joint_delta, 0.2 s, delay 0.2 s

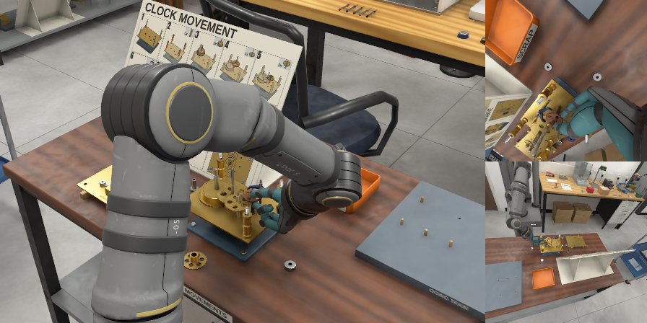R joints -40 26 -44 116 71 65 52, 456 165 96, 14 97 -19, -3 -19 -98, 4, tips 12 27 105, 13 50 106, 5 37 62. Torso joints 530. Base. Camera -143 -296 702, 63 52 -57, 63 -78 -1

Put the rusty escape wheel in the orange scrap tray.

R500500500500500500500496t500509500i501491499m500500500 B500500500
